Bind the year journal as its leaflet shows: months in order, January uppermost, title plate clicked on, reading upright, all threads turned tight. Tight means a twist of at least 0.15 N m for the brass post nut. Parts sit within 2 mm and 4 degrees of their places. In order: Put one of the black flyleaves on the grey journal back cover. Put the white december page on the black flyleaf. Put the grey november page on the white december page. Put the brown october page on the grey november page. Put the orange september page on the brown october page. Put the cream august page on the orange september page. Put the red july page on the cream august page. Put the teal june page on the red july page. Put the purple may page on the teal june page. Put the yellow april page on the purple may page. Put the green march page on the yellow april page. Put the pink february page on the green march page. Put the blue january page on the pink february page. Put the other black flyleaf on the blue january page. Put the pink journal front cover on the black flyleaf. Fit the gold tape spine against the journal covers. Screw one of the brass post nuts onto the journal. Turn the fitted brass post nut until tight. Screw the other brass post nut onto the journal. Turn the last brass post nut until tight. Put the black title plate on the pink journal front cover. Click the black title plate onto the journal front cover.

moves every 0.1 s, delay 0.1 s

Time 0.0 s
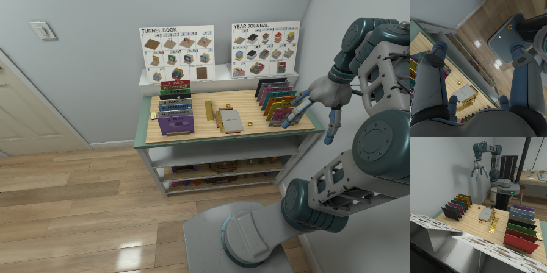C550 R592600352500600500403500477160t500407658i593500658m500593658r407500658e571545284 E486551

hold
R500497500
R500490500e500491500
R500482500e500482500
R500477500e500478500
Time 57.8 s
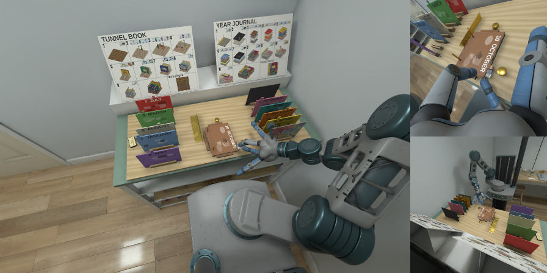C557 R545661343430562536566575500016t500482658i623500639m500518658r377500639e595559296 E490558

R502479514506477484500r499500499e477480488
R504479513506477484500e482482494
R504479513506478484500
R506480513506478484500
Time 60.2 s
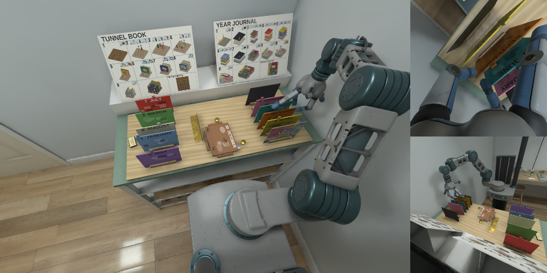C557 R608644384495600499479500598016t500482658i624500638m500518658r376500638e591560318 E490558

hold
R500501499
hold
Rt500505500m500494500
hold
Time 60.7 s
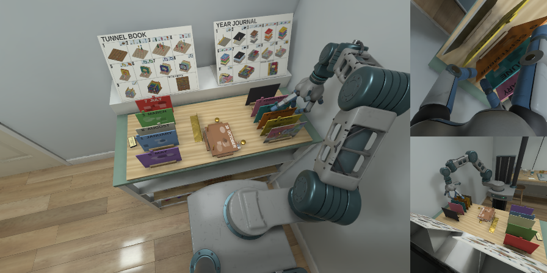C557 R609646384495600499479500598016t500482658i624500638m500517658r376500638e591561318 E490558

Rt500505500
Rt500505500m500494500
Rt500505500m500494500
Rt500505500m500494500
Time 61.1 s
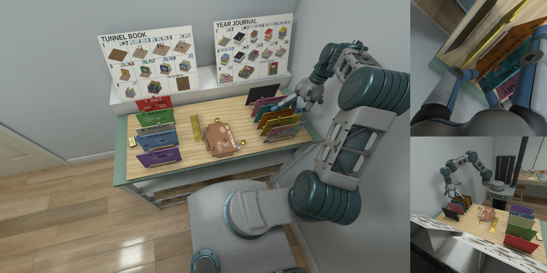C557 R609646384495600499479500598003t500489658i624500638m500511658r376500638e591561318 E490558

R499499500t500501499m500498499
R494495499500499499500t500501499i499500501m500498498r502500502
R489490498
R483483497500500498500r503500503
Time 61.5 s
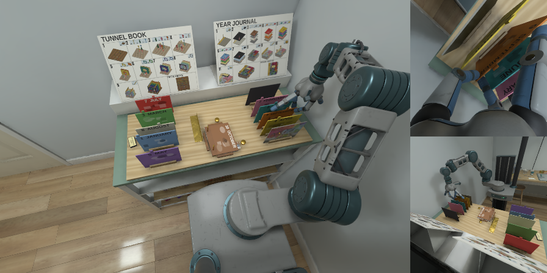C557 R607644384496600499478500598001t500490658i624500639m500509658r377500639e589559317 E490558

R479479495500500496500i499500501e485491488
R474477494501500495500
R470477493501500495500
R467480493501500495500
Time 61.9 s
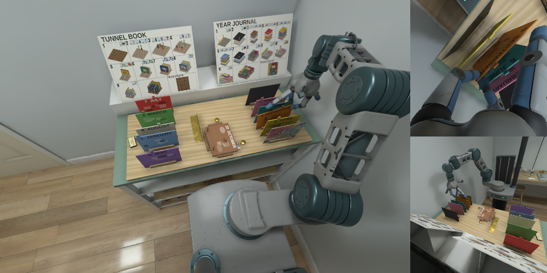C557 R598636382502600501479500598001t500490658i622500640m500509658r379500641e582555311 E490558

R466483493501500495500
R467486492500500496500
R470489493500499496500r499500499
R476493495500499496500
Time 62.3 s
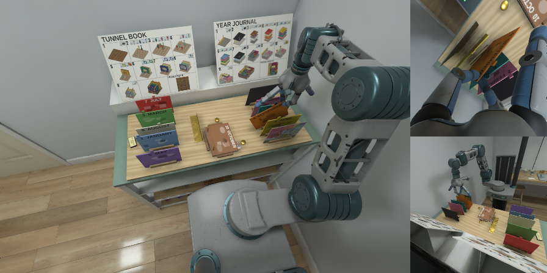C557 R584629379508600502479500598000t500490658i622500640m500509658r379500641e574550307 E490558

R482495495500500497500
R490498497r501500501
hold
hold
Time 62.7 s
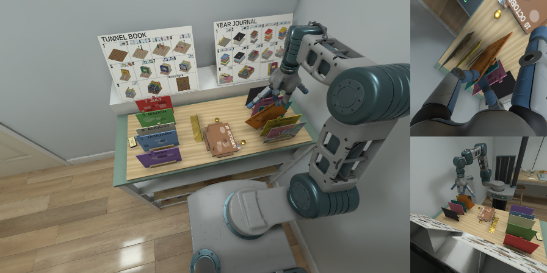C557 R577627377512599503478500598000t500490658i622500640m500509658r379500641e572549305 E490558

R500500501r500500499
R498498500t500503498m500496498r499500499
R493492499t500511494i498500502m500485491r501500501
R486484497500500502500t500518488i495500504m500473481r506500505
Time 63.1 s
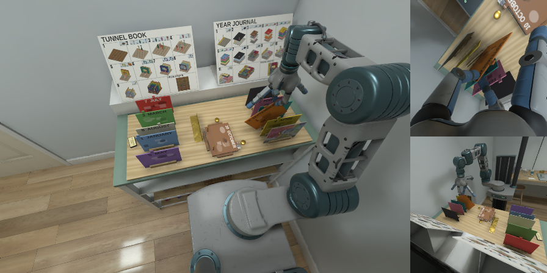C557 R577626377512599502478500598000t500490657i622500640m500509658r379500641e572549305 E490558

R476480495499502505500t500523484i493500506m500466473
R470480493498506508500i493500505r507500505
R466484491498514509500i493500505m500467474r507500505
R464486490498520508500t500521486i493500505r507500505e501504494
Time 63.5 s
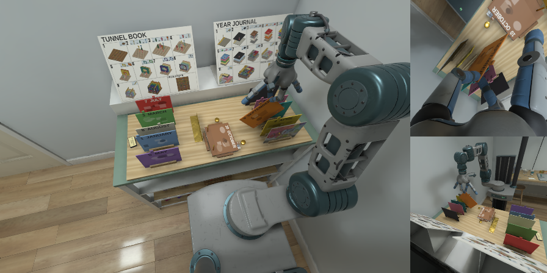C557 R566618375504600500485500599000t500492656i615500646m500508657r386500646e572548303 E490558

R464487489498523506500i493500505r507500505
R465488489498524505500i493500505r507500505
R467490490498525506500i493500504r506500504
R469493490497525507500
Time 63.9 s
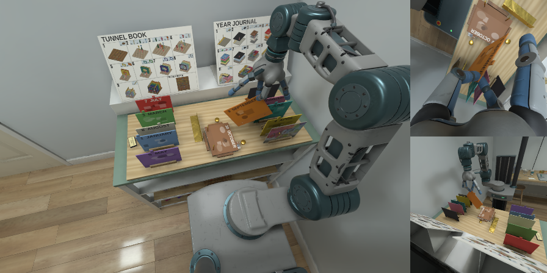C557 R550612371496600499519502598000t500492656i607500651m500508657r393500652e571547302 E490558

R473497489496523509500r499500499
R477502488495522511500i496500502r498500499
R482508487494521513500i495500502r499500499
R487511487494520515500
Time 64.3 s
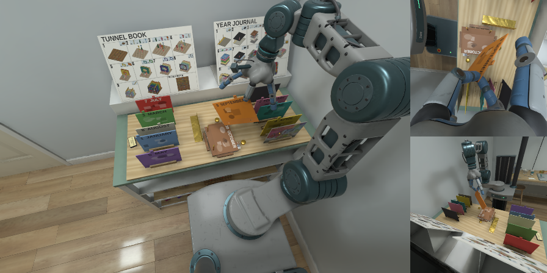C557 R539611366483599497550511586000t500492656i603500654m500508657r394500652e571545303 E490558

R491514487494518517500i496500502r500500499
R495517487494517519500r502500501
R499519487495517520500r504500502
R501521488495516520500r506500503
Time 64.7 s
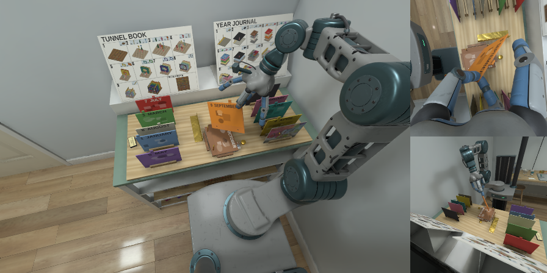C557 R535618361459591498565531569000t500492656i598500656m500508657r395500652e575544298 E490558

R503523488495514521500
R505525489495513521500
R507525489495513521500r503500501
R507525488495514522500
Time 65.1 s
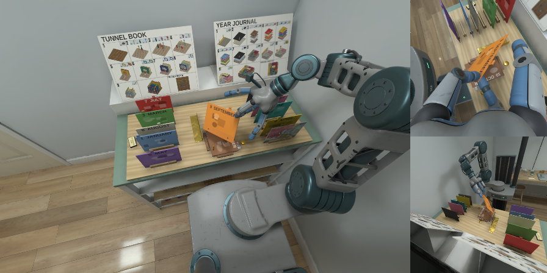C557 R535627356434575503565555553000t500492656i598500656m500508657r401500655e581546298 E490558

R507525488495514522500e528517511
R507524489495514521500
R506524488495514520500
R505525489494514520500
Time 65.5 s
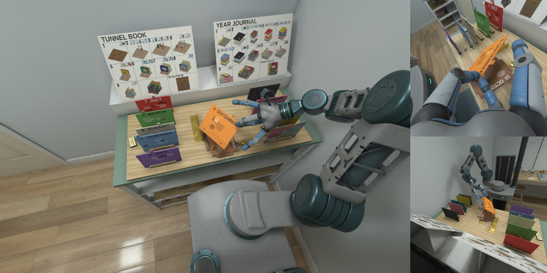C557 R537637351416552513553577536000t500492656i598500656m500508657r403500656e594555304 E490558

R505525489493514519500
R505524490493514519500
R503521491493513517500
R502518492492512515500
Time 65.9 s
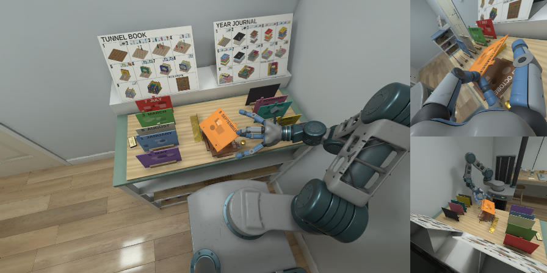C557 R539647347408529528534592518000t500492656i598500656m500508657r403500656e609572311 E490558

R501514493493510512500
R502511495494508509500
R501506498496505505500
hold
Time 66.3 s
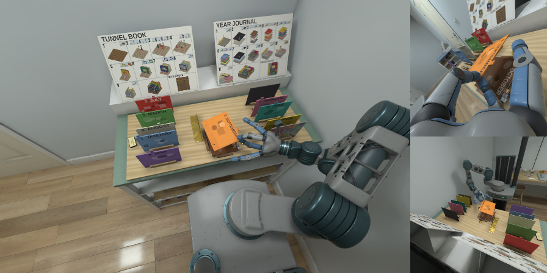C557 R539652345409517539520598505000t500492656i598500656m500508657r403500656e616584312 E490558

hold
hold
R500505498501503499500
R500510497503506499500
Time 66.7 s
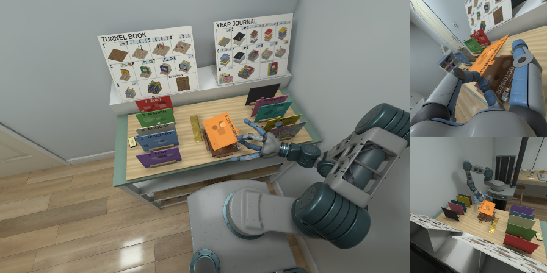C557 R540653345410517541521598505000t500492656i598500656m500508657r403500656e616584311 E490558

R500510497502505500500
R500507499
R500506501
R500505501
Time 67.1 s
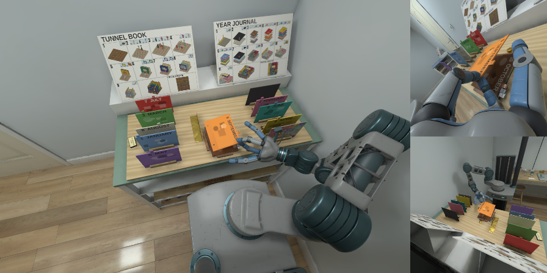C557 R540657344412516545521598506000t500492656i598500656m500508657r403500656e618589311 E490558

R500505500e498504499
R500504500
R500503500
R500501500
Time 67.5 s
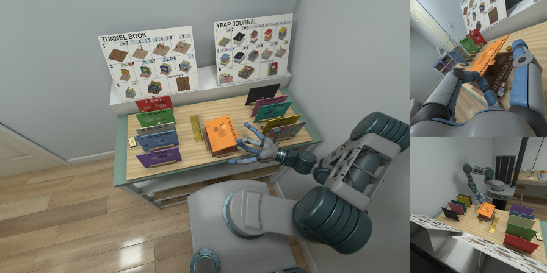C557 R540659345412516545521598506000t500492656i598500656m500508657r403500656e618591311 E490558

hold
hold
R500501501t500518488i499500500m500469477
R501503501500501500500t500513492m500476484r501500501
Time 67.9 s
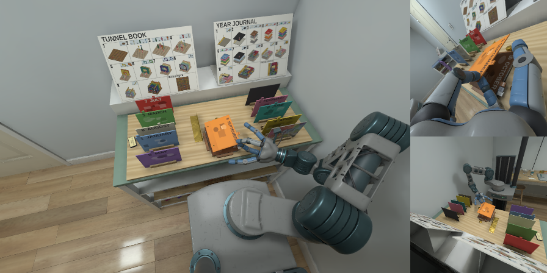C557 R540659345412516545521598505000t500492656i597500656m500508657r403500656e617591311 E490558

R501506501501501498500t500510494m500481488
R500510500501500496500t500508496m500484491
R500512500501500495500t500506497m500487493
R500512500501500496500t500505498m500489494
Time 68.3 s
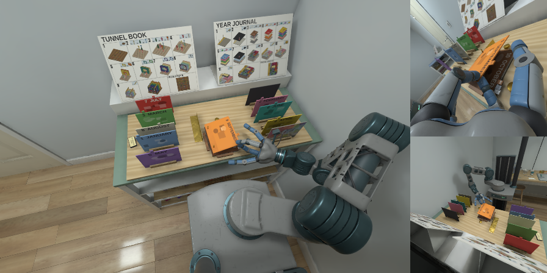C557 R540663345413520546525597506000t500491657i597500656m500508657r403500656e617592312 E490558

R500507500m500490495r499500500
R500502500500500499500t500504498i501500500m500491495r499500499
R500500500i502500499m500492496r498500499
Ri503500499m500493496r497500498
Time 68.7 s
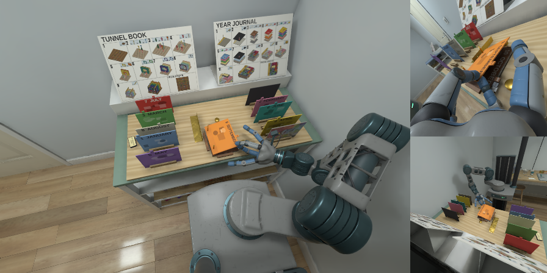C557 R540665345414521546527596507000t500490657i598500656m500508657r402500656e617593312 E490558

Rt500503499m500495497r498500499
R500500500499500498500t500501500i499500500m500498499r501500500
R500500500498500496500t500499500i498500501m500501500r502500501
R500500500496500492500t500497500m500503500
R500500500494500488500t500495500m500505500e480462496
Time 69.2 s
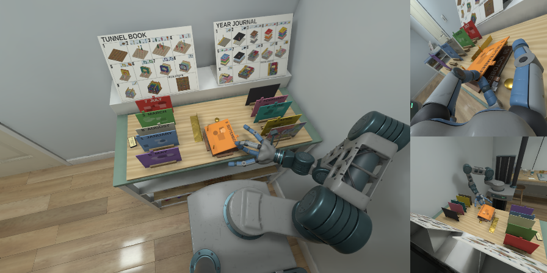C557 R540665345415526546531595505001t500490658i598500656m500510658r402500656e615588312 E490558

R502501498493500486500t500492500i513500493m500508500r488500494e475458490
R504501495493500487500t500495500i517500490r485500491e476463483
R507500494494500489500i521500486m500504500r485500491e480468483
R508498493495500491500r486500490e485473483
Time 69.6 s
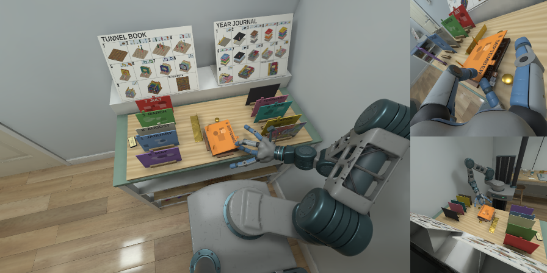C557 R541666344422546542548587496016t500483657i609500650m500517658r392500650e606572307 E490558

R508496493496499491500i511500491r488500491e484474481
R506494495497498491500r490500492e482477483
R496490505503491493500i504500496r493500494e481484491
R485487514509482494500i503500498e480492502
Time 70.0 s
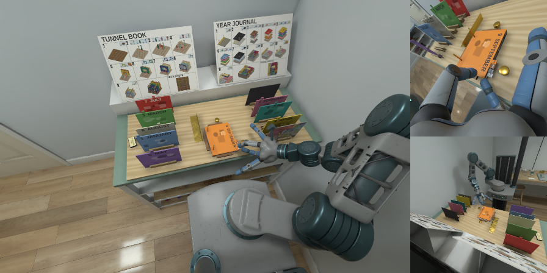C557 R544664341427557538559580493016t500483657i622500640m500518658r379500641e599563301 E490558

R478485518512478494500
R474485517513477495500
R472485517513477495500
R469485516513477495500
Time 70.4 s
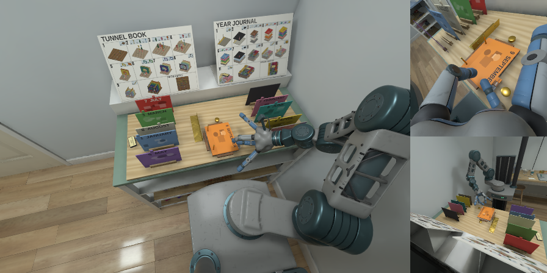C557 R534657348422558523563573527016t500483657i624500638m500518658r376500638e590560306 E490558

R465485515513478495500
R462486515513478495500
R460487515514478494500
R458487514514478494500
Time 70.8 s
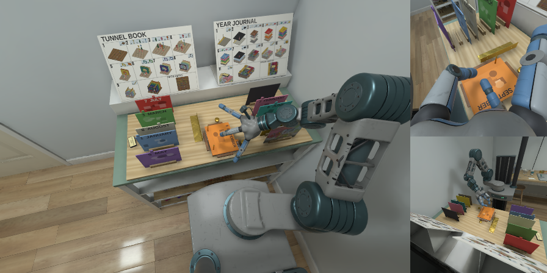C557 R519651355422562508553560560016t500483657i624500638m500518658r376500638e580557313 E490558

R457486512514479495500
R456485511514479495500
R457484511514478495500e476499510
R458484510514478495500e476500510
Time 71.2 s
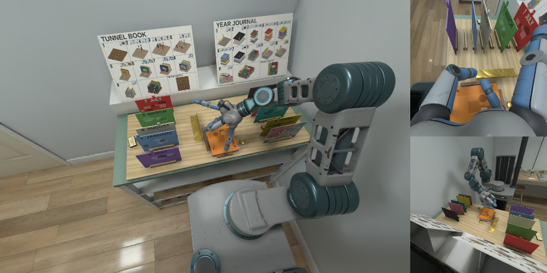C557 R501645360427568497534540585016t500483657i624500638m500518658r376500638e569555318 E490558

R459484508515479495500e476499509
R460483508515479495500e476499509
R461483506515479496500
R463485505515480496500
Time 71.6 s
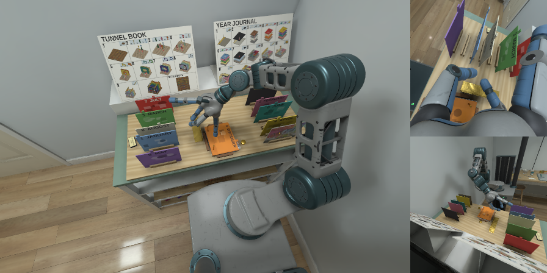C557 R484638363435575489506519598016t500483657i624500638m500518658r376500638e559555323 E490558

R464491504514481496500
R467499502511484496500
R475514500507490498500
R485525499
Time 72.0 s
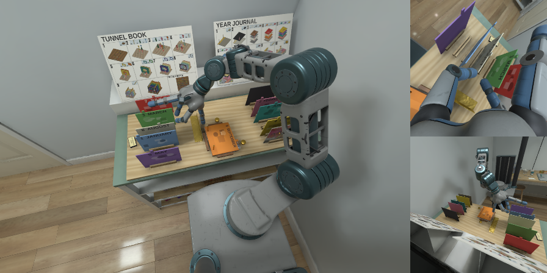C557 R469636365443581487480501598016t500483657i624500638m500518658r376500638e549557328 E490558

R492526498
R495520499
R497511499
hold
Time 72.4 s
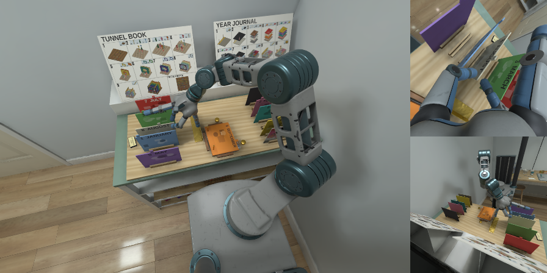C557 R466646364443581487479500598016t500483657i624500638m500518658r376500638e546560330 E490558

hold
hold
Rt500505500m500494500
hold
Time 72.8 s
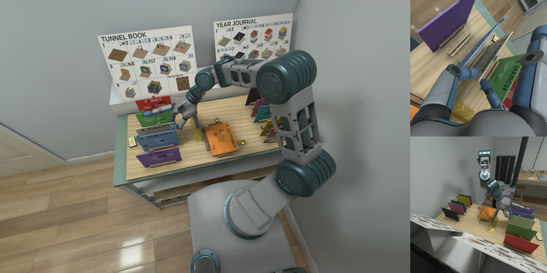C557 R465647364442581488479500598015t500483658i624500638m500517658r376500638e546560330 E490558

Rt500505500m500494500
Rt500505500m500494500
Rt500505500m500494500
Rt500505500m500494500
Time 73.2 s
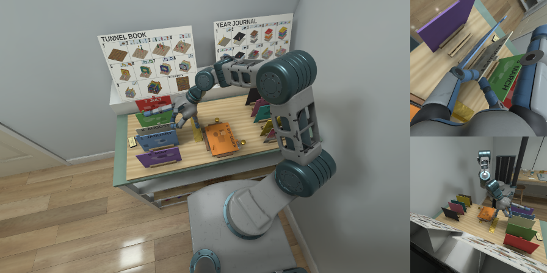C557 R465647364442581488479500598001t500490658i624500638m500510658r376500638e546560330 E490558

R501498500t500504498m500493496
R505490501t500513491i497500503m500480486r504500504
R511481503t500521485i494500506m500468475r507500506
R523475506500500502500t500523483i493500506m500466472
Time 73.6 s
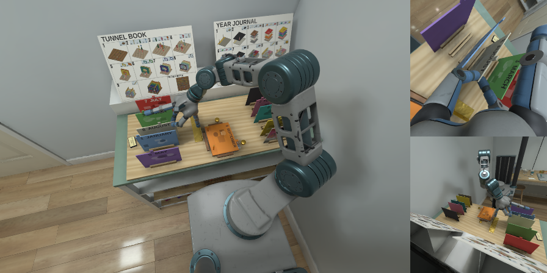C557 R468642365443581488479500598000t500492656i622500640m500508657r379500641e548558329 E490558

R535474508499500504500t500522485i492500506m500466473r507500505
R547480510498500505500i493500506r507500505e531500496
R555488513496501506500i493500505r507500505
R554494512491505509500i493500505r507500505
